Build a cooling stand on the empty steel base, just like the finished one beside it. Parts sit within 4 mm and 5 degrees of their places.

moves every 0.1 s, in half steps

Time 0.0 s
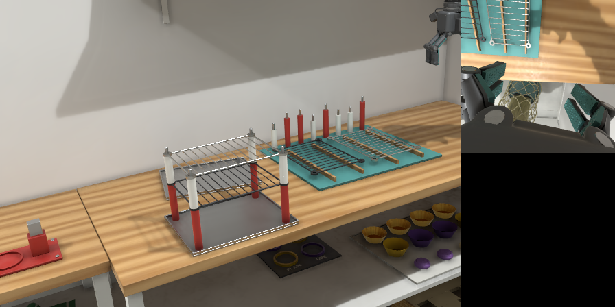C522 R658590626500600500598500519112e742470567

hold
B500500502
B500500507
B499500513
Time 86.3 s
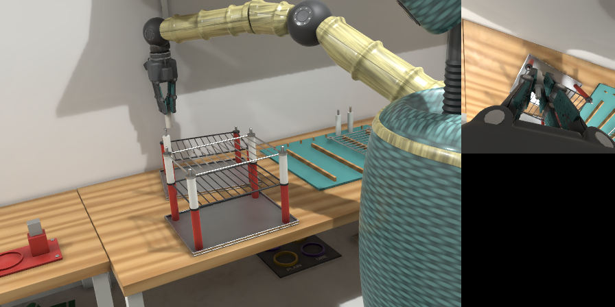C522 R440610637500600500590500543015e547547579

R449500492500502500500
R477498497
hold
hold
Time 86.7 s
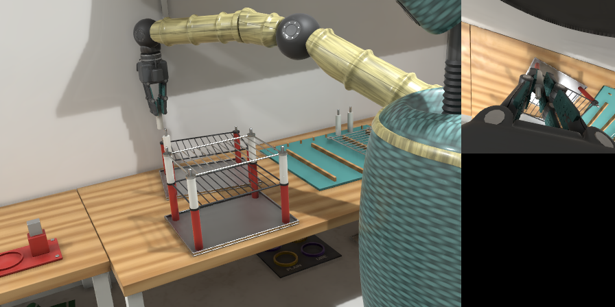C522 R435610636500600500591500542015e540554576

hold
R504512491
R507524483
R506526485
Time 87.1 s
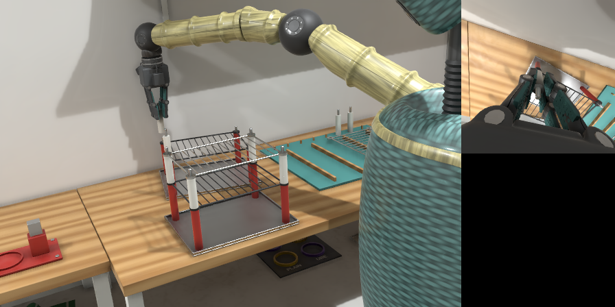C522 R436614634500600500591500542015e542551577

R503524493
R502524496
R501522498
R500520500e504508510
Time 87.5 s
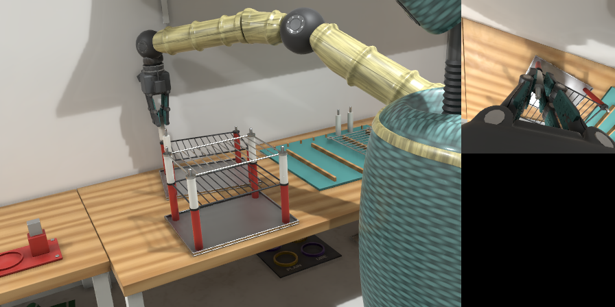C522 R437619633500600500590500543015e543551577

R500518500
R500514500
hold
hold
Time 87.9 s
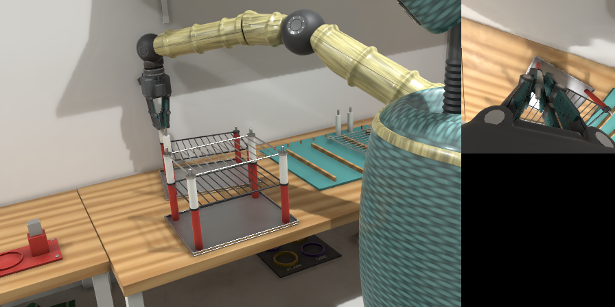C522 R437621633500600500591500542015e543552579

R500500500500500500523
hold
hold
hold
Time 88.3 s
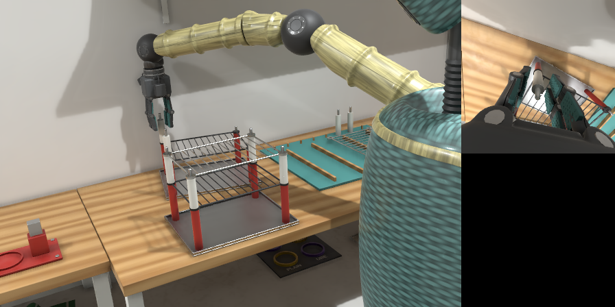C522 R437621633500600500591500542039e543552579

hold
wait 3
R500478500
R503454499
R512428503
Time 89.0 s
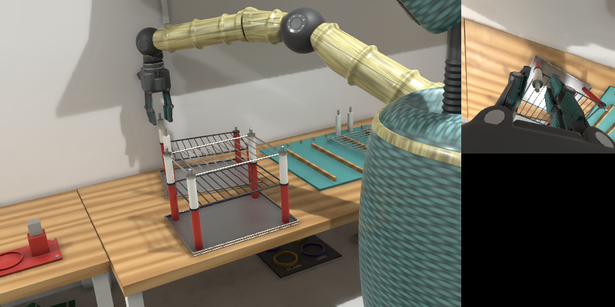C522 R437615633500600500590500543039e543551578

R528418510
R560444523
R588482534
R600506541e591448536
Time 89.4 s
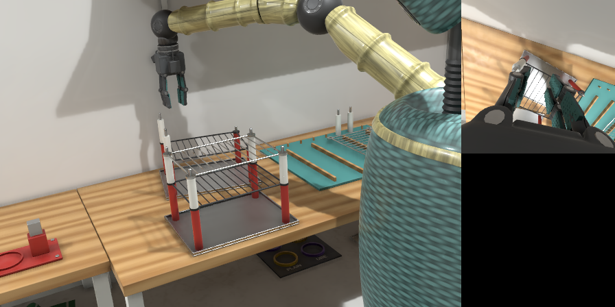C522 R452606639500600500591500542039e554540580

R601514540e593456536
R599518539e588464532
R601518540e585470529
R602518540500502500500e584474526
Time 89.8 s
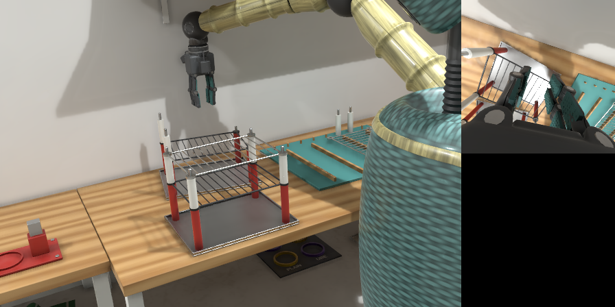C522 R474610648500600500591500542039e574531587

R602518540e582478526
R601518540e579484524
R599518539e578488521
R601520540e578492521
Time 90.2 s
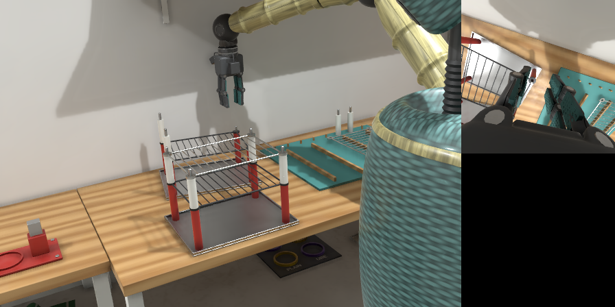C522 R496614657499600500591500542039e592527592

R601518540e577494519
R601520538e575496518
R599518537e574498515
R599518539e572502515
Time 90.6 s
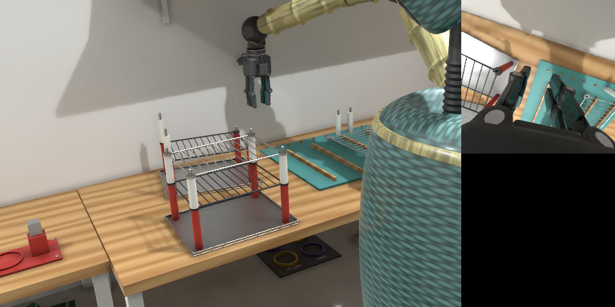C522 R518619665499600500591501542039e609526596

R599518539501502498500e572506515
R599520539
R599518539
R601518540
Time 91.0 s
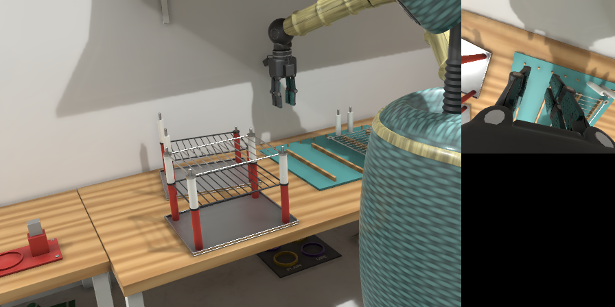C522 R540623674500600500591500541039e625528599

R601518540e572516510
R599520539e572520510
R601522540e568518509
R599518539e565518505
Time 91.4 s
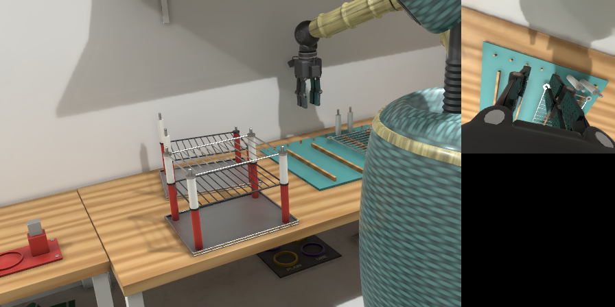C522 R562628683500600500591500541039e641532601

R599516537500502500500e563520505
R596518535e559522503
R589516535e551520502
R569514527501500498500e538518503
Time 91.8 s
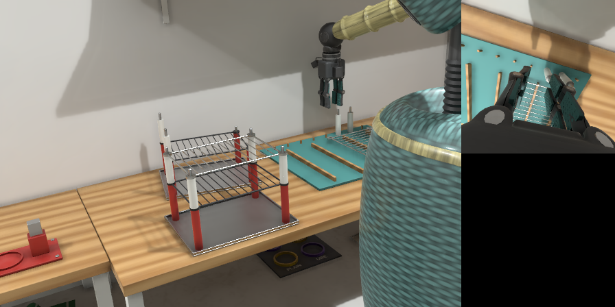C522 R583632691499600500592501540039e654536602

R545508517
R521502507
R506498502
hold
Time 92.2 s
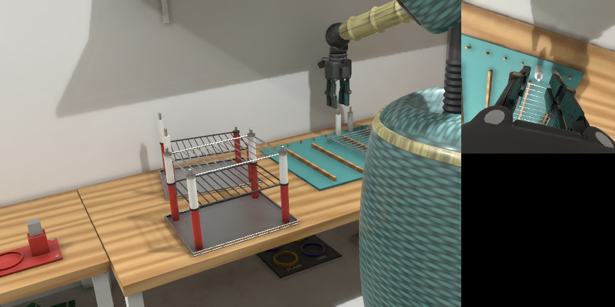C522 R587632693500600500591500540039e658538602

hold
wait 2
R497498497
R495496496
hold
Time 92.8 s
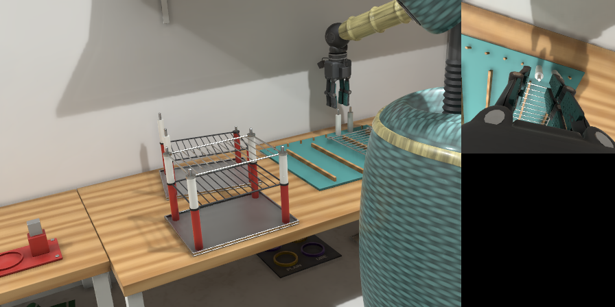C522 R587632692500600500591500540039e658538602

R499498497
hold
hold
R500518500
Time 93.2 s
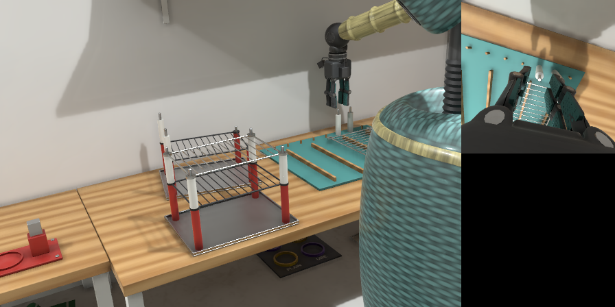C522 R587633692500600500591500540039e658538602

R500538500
R501554503
R501558503e500524515
R500548500
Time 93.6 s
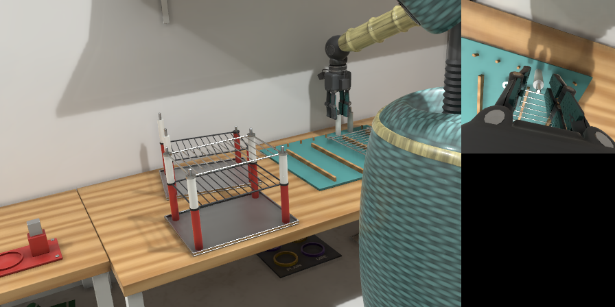C522 R587644693500600500591500540039e657542605

R501534498
R501516498
R499504497
hold
R501498498500500500461
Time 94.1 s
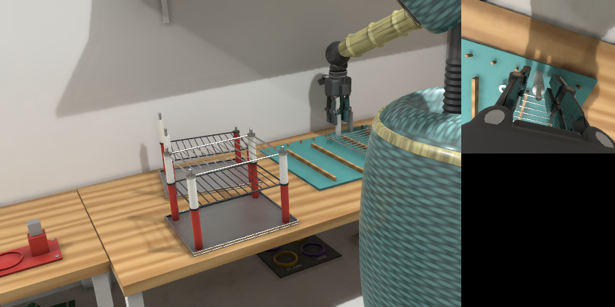C522 R587648693500600500591500540039e656543606

hold
R498498499
R498498499
hold
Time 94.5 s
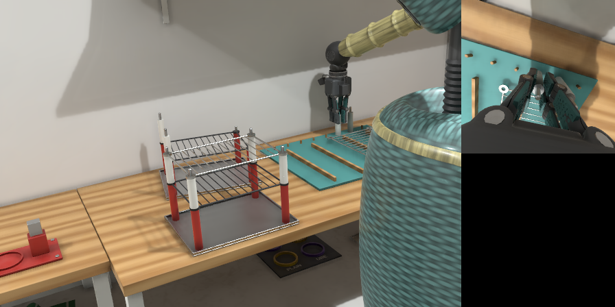C522 R587648693500600500591500540016e656543606

hold
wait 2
R499476497
R500454496
R505442483
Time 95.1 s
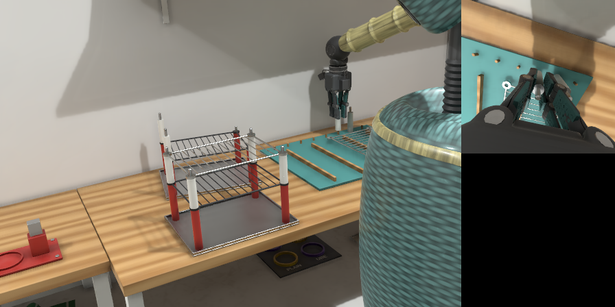C522 R587642692500600500591500540016e657541604

R513444462e534472471
R515456433e549466460
R506470407e549462455
R475476403e522460462
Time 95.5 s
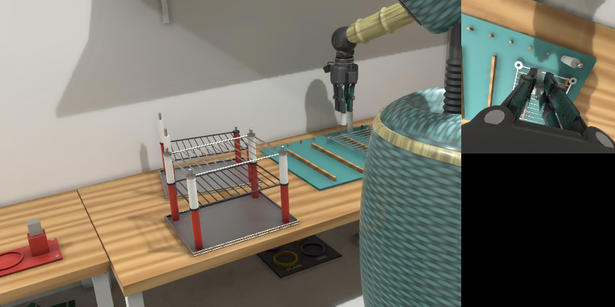C522 R589633677499600501591500540016e666534596

R444476410e492460473
R423476420e466462482
R413476427e454464485
R412478431e449466487
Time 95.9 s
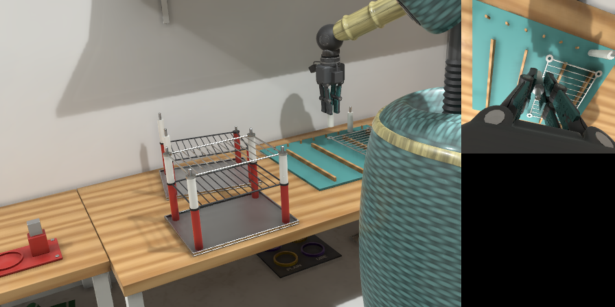C522 R573628660500600500592500540015e661525591

R411478433e446468489
R409478432e444470488
R409476432e443472485
R412476431e443472485
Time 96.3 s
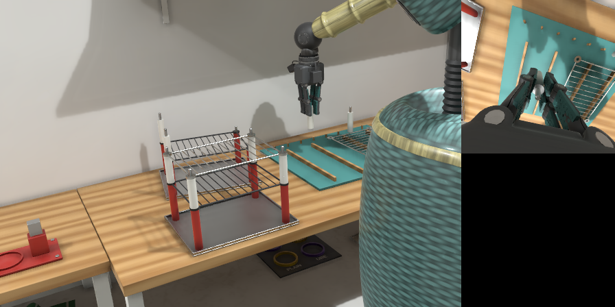C522 R554623646500600500591499540015e649518588

R411476433e442474484
R411478433e438474483
R411478433e436476482
R413476434e437478480
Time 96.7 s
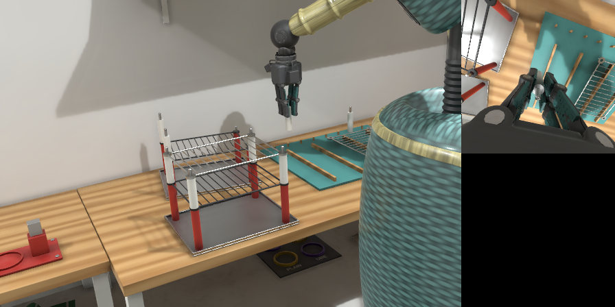C522 R534618631500600500592500540015e635512583

R414478432e435480479
R412478431e435482479
R413476434e436484478
R416476437e436486476
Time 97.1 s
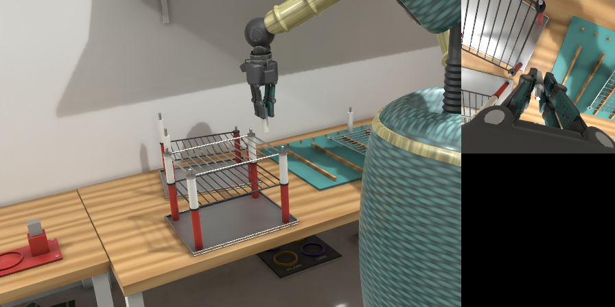C522 R515613617500600500591500540015e620507578

R423480440e440490477
R439486453e453494483
R459490468e468496489
R478492484
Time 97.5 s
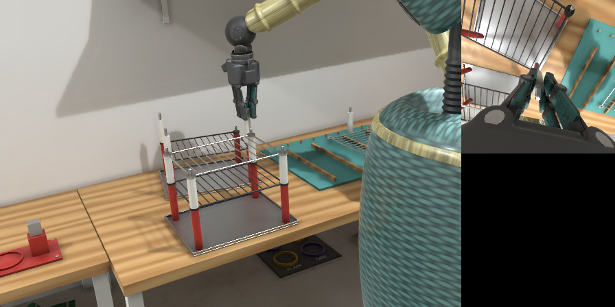C522 R503610608500600500591500540015e609505574

hold
hold
hold
hold
hold
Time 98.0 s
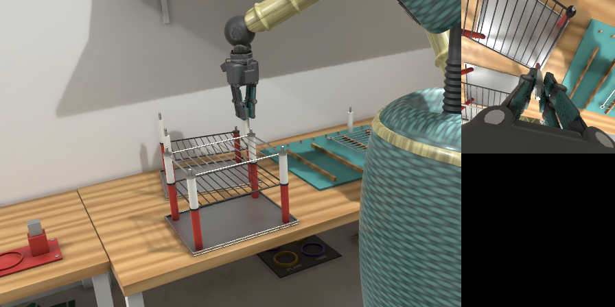C522 R503610608500600500591500540015e609505574

hold
R502500501
hold
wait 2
R504514491
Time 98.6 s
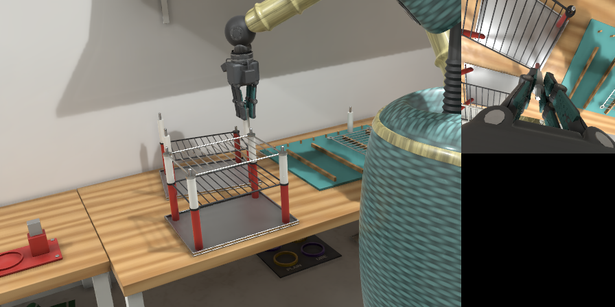C522 R503610608500600500591500540015e609505574

R507526483
R505528487
R503524493
R501522498
